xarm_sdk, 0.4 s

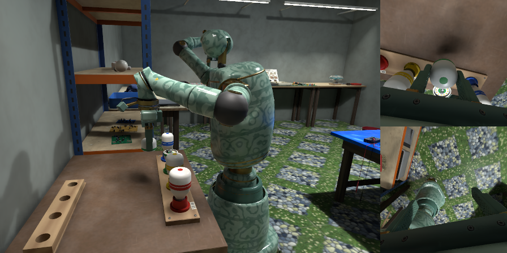R 91 -520 337, 0 1 -100, -68 -73 -1, 110. L 429 383 135, 1 0 -100, 19 -98 0, 50. Base. Camera 325 1151 411, -4 -96 -27, -100 4 2
right.set_servo_cartesian([91.2, -520.0, 336.7, -179.6, 0.2, -43.1])
right.set_gripper_position(850)
left.set_servo_cartesian([429.2, 383.3, 135.3, -179.9, -0.6, 10.8])
left.set_gripper_position(384)
base.move(0.0, 0.0, 0.0)

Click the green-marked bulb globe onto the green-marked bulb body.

right.set_servo_cartesian([91.4, -520.0, 336.7, -179.5, 0.2, -43.1])
left.set_servo_cartesian([388.0, 361.8, 144.3, -180.1, 0.0, 10.8])
left.set_gripper_position(327)
base.move(0.1, 0.0, 0.0)
